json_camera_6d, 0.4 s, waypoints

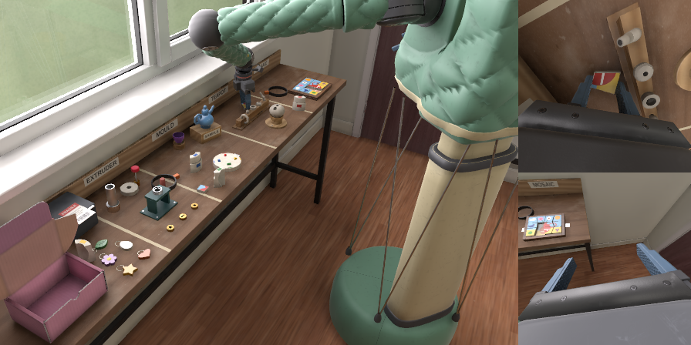R 635 -591 2112, -62 14 77, 53 -65 54, 110. L -57 -294 1998, 3 80 60, 44 52 -73, 43. Base. Camera 927, 4 -82 -57
{"right": {"position": [0.635, -0.591, 2.112], "rotation": [-0.582, -0.745, -0.325, 0.530, -0.651, 0.543], "gripper": 0.110}, "left": {"position": [-0.057, -0.294, 1.998], "rotation": [0.898, -0.287, 0.335, 0.440, 0.525, -0.729], "gripper": 0.043}, "base": [0.000, 0.000, 0.000]}

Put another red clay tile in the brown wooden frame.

{"right": {"position": [0.636, -0.591, 2.111], "rotation": [-0.581, -0.746, -0.326, 0.530, -0.651, 0.543], "gripper": 0.110}, "left": {"position": [-0.026, -0.359, 1.969], "rotation": [0.879, -0.314, 0.359, 0.476, 0.517, -0.711], "gripper": 0.038}, "base": [0.000, 0.000, 0.000]}
